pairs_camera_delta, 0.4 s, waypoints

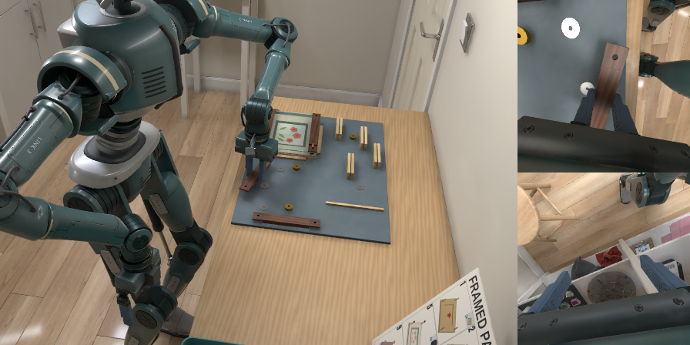R -261 286 1225, -4 79 61, 35 -56 75, 110. L -9 4 1553, -4 79 61, -90 -29 32, 27. Base. Camera 1003, 4 -79 -61

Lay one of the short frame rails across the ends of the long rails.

R: position x=+0 y=+0 z=+0 | L: position x=+46 y=-66 z=+52 rotation rx=-1.7 ry=+30.5 rz=+23.8 grip=-26 | base forward=+0 left=+0 turn_left=+0.0
